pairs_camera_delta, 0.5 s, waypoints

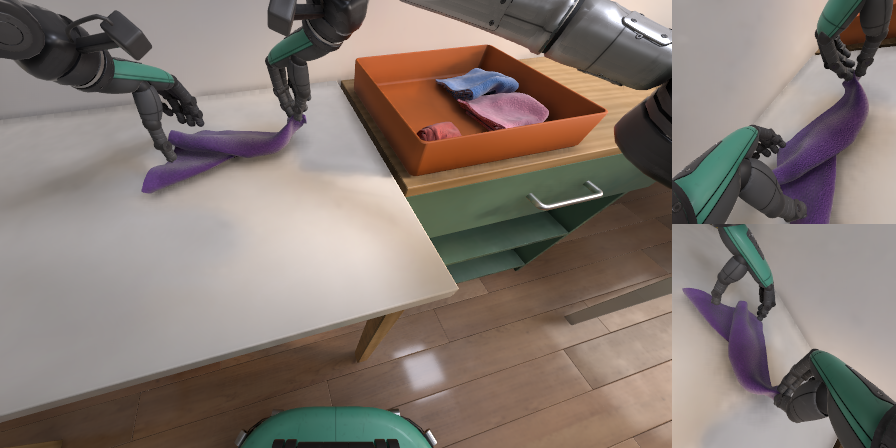R -75 -201 431, -4 57 82, -80 -51 32, 0, tips 15 40 124, 16 57 125, 4 52 126, -13 48 122, -27 50 109. L -264 -153 413, 2 57 82, -11 82 -57, 81, tips 15 1 125, 21 -95 125, 4 -94 125, -12 -95 121, -27 -94 107. Base. Head 0 32. Camera 1087, 0 -59 -80

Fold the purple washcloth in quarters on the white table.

R: position x=+0 y=+0 z=+0 thumb thumb_x=+4 thumb_y=+34 thumb_z=-18 index index_x=+3 index_y=-20 index_z=-9 middle middle_x=+1 middle_y=-11 middle_z=-6 | L: position x=-1 y=-7 z=-8 rotation rx=+0.0 ry=+0.3 rz=+0.4 grip=+1 thumb thumb_x=+0 thumb_y=+1 thumb_z=-1 index index_x=+0 index_y=+0 index_z=+0 middle middle_x=+0 middle_y=+0 middle_z=+0 ring ring_x=+0 ring_y=+0 ring_z=+0 little little_x=+0 little_y=-2 little_z=+0 | base forward=+0 left=+0 turn_left=+0.0
